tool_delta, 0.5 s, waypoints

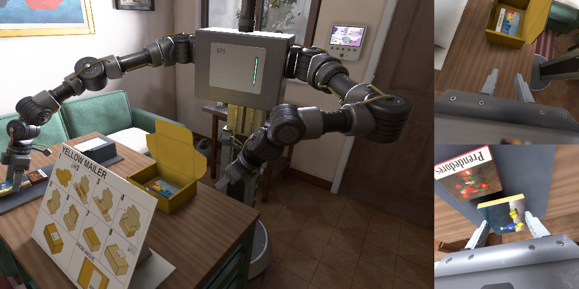R -723 580 766, -28 91 -29, 73 1 -68, 74. L 39 470 663, -48 81 33, 57 0 82, 36. Base. Camera 629, 2 46 89, 100 -4 0

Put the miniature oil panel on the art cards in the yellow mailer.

R627598411526500562498 L500501500500500500500 B500500500
